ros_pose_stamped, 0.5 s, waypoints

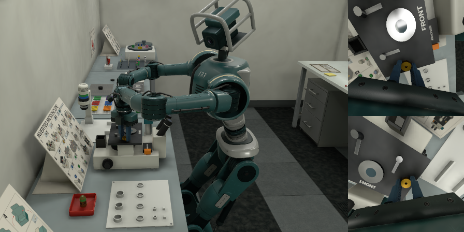R 454 -91 160, 1 0 -100, 68 -73 0, 24. L 453 80 160, -1 0 -100, -85 53 1, 24. Base. Camera 367 1456 847, -8 -92 -39, -100 8 3
right_pose: {position: {x: 0.4538, y: -0.0905, z: 0.1598}, orientation: {x: 0.931, y: 0.365, z: 0.006, w: 0.000}}
right_gripper: {position: 0.0242}
left_pose: {position: {x: 0.4532, y: 0.0802, z: 0.1605}, orientation: {x: 0.484, y: -0.875, z: -0.003, w: 0.003}}
left_gripper: {position: 0.0242}
base: {forward: 0.0000, left: 0.0000, turn_left: 0.000}

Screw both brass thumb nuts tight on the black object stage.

right_pose: {position: {x: 0.4523, y: -0.0919, z: 0.1597}, orientation: {x: 0.988, y: -0.156, z: 0.005, w: -0.002}}
right_gripper: {position: 0.0152}
left_pose: {position: {x: 0.4512, y: 0.0781, z: 0.1604}, orientation: {x: -0.025, y: -1.000, z: 0.003, w: 0.005}}
left_gripper: {position: 0.0152}
base: {forward: 0.0001, left: 0.0000, turn_left: 0.000}
